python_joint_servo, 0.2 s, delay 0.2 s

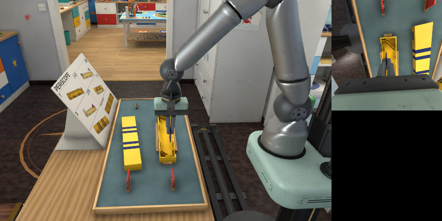R joints 7 15 3 122 -1 43 88, 449 -27 117, 0 0 -100, 100 0 0, 3. Torso joints 467. Camera 515 708 609, -6 -87 -49, -100 6 1
arm.servo_j([0.117, 0.259, 0.058, 2.123, -0.023, 0.756, 1.529])
arm.gripper.move(0.003)
torso.move(0.467)

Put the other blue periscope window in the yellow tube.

arm.servo_j([0.056, 0.273, 0.074, 2.180, -0.028, 0.688, 1.610])
arm.gripper.move(0.000)
